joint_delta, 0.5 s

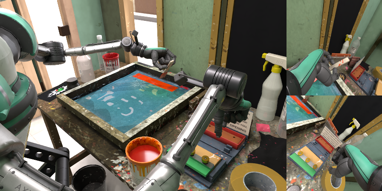R joints 59 38 -38 91 62 -75 -5, 599 -164 196, -1 1 -100, 78 62 0, 18, tips 15 23 124, 15 70 126, 6 43 74, -10 40 66, -22 39 59. L joints 37 56 -28 88 101 -33 15, 627 257 200, 22 -78 -59, -98 -14 -17, 5, tips 17 -33 107, 18 -59 109, 7 -45 63, -10 -43 56, -22 -41 51. Torso joints 223. Base. Camera 277 -567 597, 22 83 -51, 95 -30 -7

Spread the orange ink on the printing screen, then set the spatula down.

Rt500500500i500500500m500500500r500500500l501500500 L613434399547419313346495t501488494i502512493m500500500r500500500l500500500 B500500500
